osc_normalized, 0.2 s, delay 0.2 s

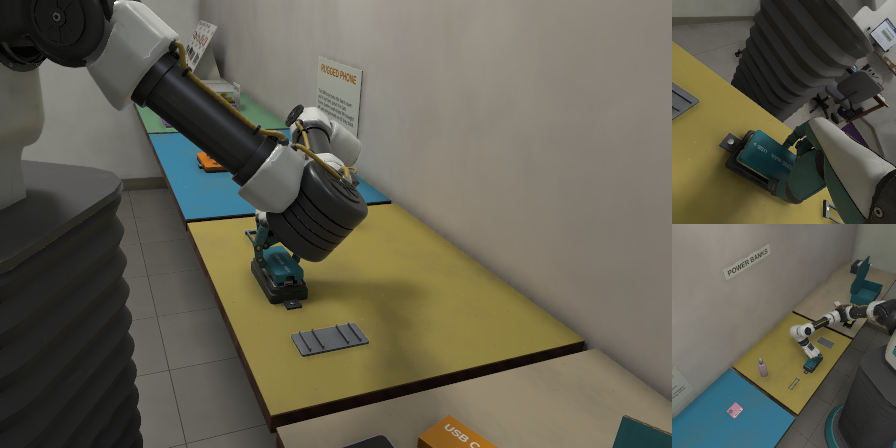R 279 -348 935, 0 0 -100, -51 86 0, 30, tips 14 15 124, 15 76 125, 6 45 62, -10 43 56, -22 42 51. Base. Camera -592 -536 1381, 92 9 -39, 13 -99 6

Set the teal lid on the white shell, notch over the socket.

[-0.004, 0.003, 0.000, 0.000, -0.001, -0.120, 0.70, 0.000, 0.000, 0.000, 0.000, 0.000, 0.000, 0.000, 0.000, 0.000, 0.000, 0.000, 0.000, 0.000, 0.000, 0.000, 0.000, 0.000, 0.000]
